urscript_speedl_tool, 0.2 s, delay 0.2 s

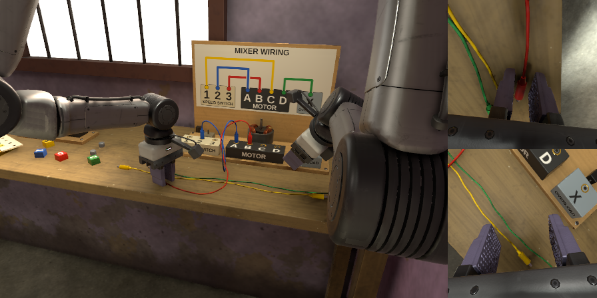R 178 315 651, -25 76 60, 70 -28 65, 60. L -149 401 685, 0 100 0, -61 0 -79, 21. Base. Camera 421, 0 43 91, 100 0 0

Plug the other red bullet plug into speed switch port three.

speedl(in_tool([-0.076, -0.015, 0.036, 0.41, -0.51, -0.36]), a=5) # right
rq_move(91) # right
speedl(in_tool([0.002, 0.002, 0.013, 0.00, 0.00, 0.00]), a=5) # left
rq_move(199) # left
set_base([0.000, 0.000, 0.00])
